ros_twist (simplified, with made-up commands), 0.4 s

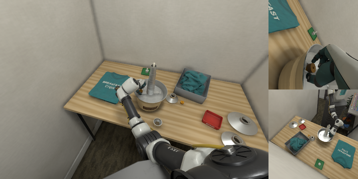R 580 -300 141, -5 -37 -93, 88 -45 13, 19, tips 15 23 124, 15 71 125, 6 43 71, -10 40 64, -22 40 56. Base. Head -23 46. Camera 66 -34 750, 64 -27 -72, -39 -92 0

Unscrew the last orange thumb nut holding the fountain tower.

twist: {linear: {x: 0.003, y: -0.002, z: 0.002}, angular: {x: 0.13, y: -0.16, z: -1.55}}
gripper: {position: 0.014}
thumb: {thumb_x: 0.001, thumb_y: 0.003, thumb_z: 0.000}
index: {index_x: 0.000, index_y: -0.013, index_z: 0.000}
middle: {middle_x: 0.000, middle_y: 0.002, middle_z: 0.007}
ring: {ring_x: 0.000, ring_y: 0.001, ring_z: 0.004}
little: {little_x: 0.002, little_y: -0.002, little_z: 0.008}
cmd_vel: {linear: {x: 0.000, y: 0.000}, angular: {z: 0.000}}
head: {pan: 0.00, tilt: 0.00}
